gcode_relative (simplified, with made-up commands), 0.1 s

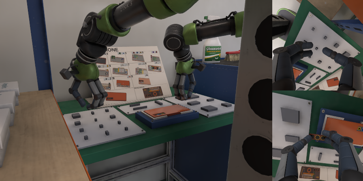R 313 -99 68, -5 -1 -100, -27 96 1, 31, tips 0 -25 145, 12 20 146, -12 27 147. L 296 300 85, 0 0 -100, 87 49 0, 22, tips 0 20 130, 12 -19 131, -12 -19 131. Base. Camera -282 428 271, 87 -44 -23, -46 -89 -2

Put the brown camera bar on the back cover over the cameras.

T1 G91 G1 X-7.1 Y25.9 Z-0.3 A-0.1 B0.1 C-0.3 S16.5
T2 G91 G1 X0.0 Y0.0 Z0.0 A0.0 B0.0 C0.0 S22.4
